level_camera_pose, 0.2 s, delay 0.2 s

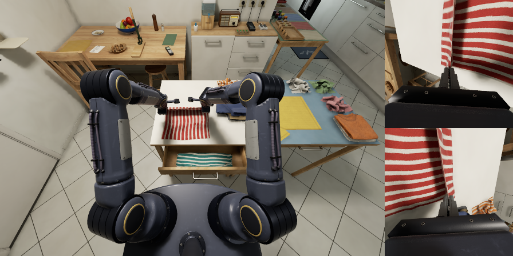R 75 672 612, -1 87 49, 0 -49 87, 2. L -169 673 600, 0 87 49, 0 49 -87, 2. Base. Head 0 56. Camera 1572, 0 83 56, 100 0 0
R519668403499587549500451587002 L458668400500587549500549413002 B500500500 E500500

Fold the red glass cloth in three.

R519674398500587550500450587000 L458674395499587550500550413000
